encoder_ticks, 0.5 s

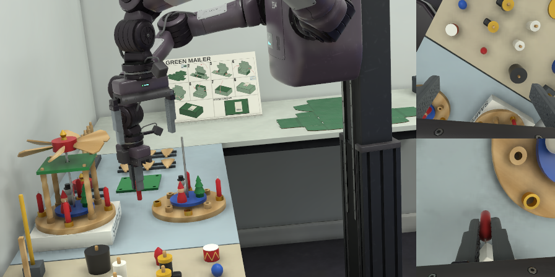R joints 83 22 -113 73 -63 1 110, 531 -134 68, -1 1 -100, -52 85 1, 13. L joints 129 44 -130 99 -75 25 69, 505 270 320, 0 0 -100, 93 36 0, 110. Torso joints 784. Base. Camera 557 1578 649, -13 -96 -26, -98 16 -9
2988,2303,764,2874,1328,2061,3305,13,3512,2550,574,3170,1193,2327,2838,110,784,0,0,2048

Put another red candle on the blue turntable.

3013,2217,816,2997,1247,2027,3460,0,3509,2550,574,3170,1195,2325,2838,110,786,0,0,2048
